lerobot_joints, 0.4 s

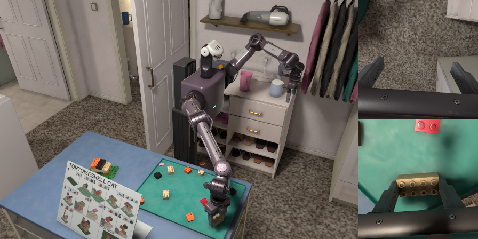R joints -62 136 -3 43 -39 63 122, 495 -651 864, 1 0 -100, 34 94 1, 62. L joints -29 147 32 90 -78 47 126, 492 323 1026, 0 0 -100, 0 100 0, 110. Torso joints 596. Base. Camera 883 -1458 2036, -48 67 -57, 82 57 -3
{"right_j1.pos": -61.8, "right_j2.pos": 135.6, "right_j3.pos": -2.7, "right_j4.pos": 42.7, "right_j5.pos": -38.7, "right_j6.pos": 63.4, "right_j7.pos": 122.4, "right_grip.pos": 57, "left_j1.pos": -28.8, "left_j2.pos": 146.8, "left_j3.pos": 31.9, "left_j4.pos": 89.9, "left_j5.pos": -77.7, "left_j6.pos": 47.1, "left_j7.pos": 125.6, "left_grip.pos": 100, "t1.pos": 596.1, "forward.pos": 0.0, "left.pos": 0.0, "turn_left.pos": 0.0}

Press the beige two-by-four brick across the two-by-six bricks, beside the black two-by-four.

{"right_j1.pos": -61.8, "right_j2.pos": 135.4, "right_j3.pos": -2.5, "right_j4.pos": 43.1, "right_j5.pos": -38.4, "right_j6.pos": 62.8, "right_j7.pos": 122.7, "right_grip.pos": 48, "left_j1.pos": -29.0, "left_j2.pos": 146.5, "left_j3.pos": 32.0, "left_j4.pos": 90.4, "left_j5.pos": -77.3, "left_j6.pos": 46.6, "left_j7.pos": 126.1, "left_grip.pos": 100, "t1.pos": 604.6, "forward.pos": -0.1, "left.pos": 0.0, "turn_left.pos": 0.0}
